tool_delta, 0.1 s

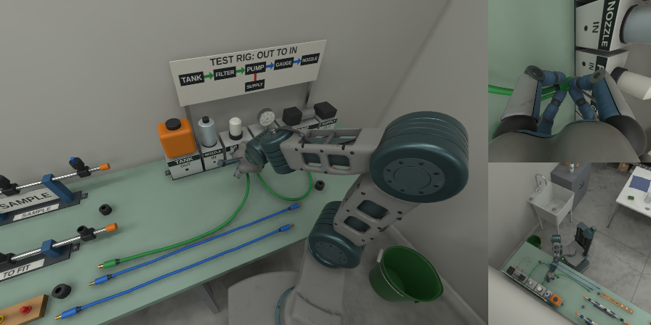R -2 544 509, -21 80 56, 48 -41 77, 15, tips 0 -23 156, 10 0 151, 0 11 151, -22 0 156. Base. Head -4 47. Camera 635, 0 73 68, 100 0 0

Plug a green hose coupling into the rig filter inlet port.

R512498520500502497487t500504498i505500502m500505502r508499496 B500500500
